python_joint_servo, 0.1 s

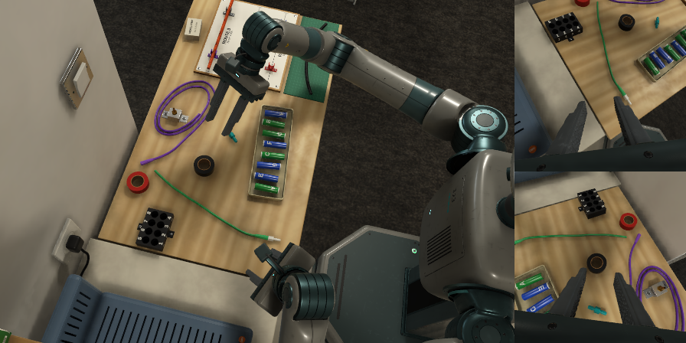R joints 76 32 -41 94 -98 100 -4, 697 -151 144, 27 46 -85, 85 -53 -2, 48. L joints 80 46 -45 128 -87 100 56, 523 174 150, 32 -35 -88, -41 -89 21, 48. Torso joints 546. Camera 545 418 1111, 3 -43 -90, -98 -21 7
right.servo_j([1.333, 0.563, -0.713, 1.639, -1.714, 1.740, -0.068])
right.gripper.move(0.048)
left.servo_j([1.404, 0.810, -0.778, 2.231, -1.514, 1.748, 0.981])
left.gripper.move(0.048)
torso.move(0.546)

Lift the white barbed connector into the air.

right.servo_j([1.387, 0.448, -0.792, 1.434, -1.829, 1.714, -0.072])
right.gripper.move(0.040)
left.servo_j([1.510, 0.717, -0.964, 2.266, -1.570, 1.761, 1.243])
left.gripper.move(0.040)
torso.move(0.549)
